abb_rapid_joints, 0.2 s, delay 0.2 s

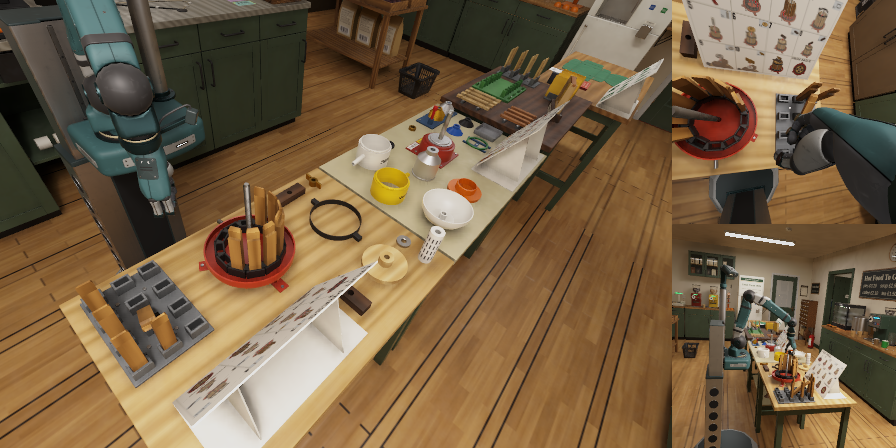R joints 15 4 118 58 28, 414 -62 1076, -44 41 -80, 58 -54 -60, 0, tips 17 50 121, 23 63 91, 5 64 94. Torso joints 649. Base. Camera 989 -294 1585, -38 59 -71, 75 65 13
MoveAbsJ [14.6,4.2,118.1,57.9,28.2], vmax, fine, tool0;
g_MoveTo 0.0;
Set_thumb [16.8,49.6,120.9];
Set_index [22.6,62.8,91.2];
Set_middle [4.7,63.7,93.6];
Set_torso [649.3];
Set_base [0.0,0.0,0.0];

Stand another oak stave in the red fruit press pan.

MoveAbsJ [24.7,5.1,118.9,56.2,68.5], vmax, fine, tool0;
Set_thumb [16.7,49.1,121.1];
Set_index [22.6,62.9,91.1];
Set_middle [4.7,63.5,93.6];
